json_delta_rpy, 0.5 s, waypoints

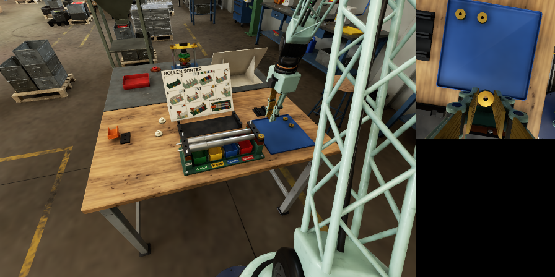R 696 -318 162, 0 -1 -100, -100 -1 0, 28. Base. Head -15 45. Camera 59 189 738, 68 -18 -71, -26 -97 0

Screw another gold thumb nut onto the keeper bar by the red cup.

{"arm": {"position": {"x": 9.7, "y": 75.0, "z": 30.0}, "rotation": {"roll": 0.7, "pitch": 0.4, "yaw": 37.4}, "grip": 0.11}, "base": {"forward": 0.0, "left": -0.1, "turn_left": 0.0}, "head": {"pan": -0.1, "tilt": 0.0}}
